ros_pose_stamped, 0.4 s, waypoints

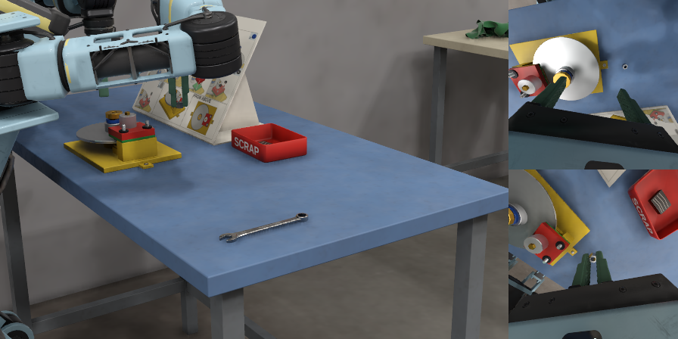R 448 -111 133, 1 -1 -100, 88 -48 1, 12. L 374 120 132, 0 0 -100, 36 93 -1, 95. Base. Camera -326 -1636 533, 50 81 -31, 84 -54 -2
right_pose: {position: {x: 0.4478, y: -0.1107, z: 0.1333}, orientation: {x: 0.860, y: 0.510, z: 0.001, w: 0.004}}
right_gripper: {position: 0.0120}
left_pose: {position: {x: 0.3744, y: 0.1196, z: 0.1324}, orientation: {x: -0.183, y: -0.983, z: 0.003, w: 0.001}}
left_gripper: {position: 0.0947}
base: {forward: 0.0000, left: 0.0000, turn_left: 0.000}

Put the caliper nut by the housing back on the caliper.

right_pose: {position: {x: 0.3991, y: -0.0628, z: 0.1228}, orientation: {x: 0.799, y: 0.602, z: -0.001, w: 0.002}}
right_gripper: {position: 0.0002}
left_pose: {position: {x: 0.3780, y: 0.1973, z: 0.0982}, orientation: {x: 0.164, y: -0.986, z: 0.000, w: -0.001}}
base: {forward: -0.0002, left: 0.0000, turn_left: 0.000}
